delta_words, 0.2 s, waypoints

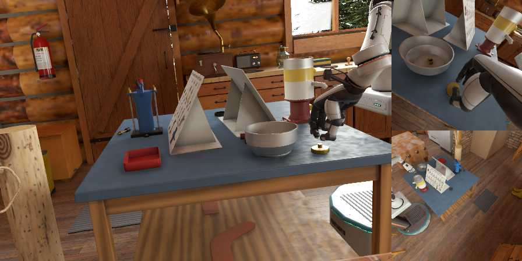R 362 328 1054, -25 97 -5, -16 1 99, 7, tips 24 46 155, 25 87 157, 9 62 105, -14 57 94, -30 56 84. Base. Camera 1097, -3 23 97, 99 11 0

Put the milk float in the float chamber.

R right 1 down 16 tipaway 0 open 1t500500500i500500500m500500500r500500500l500500499 B500500500
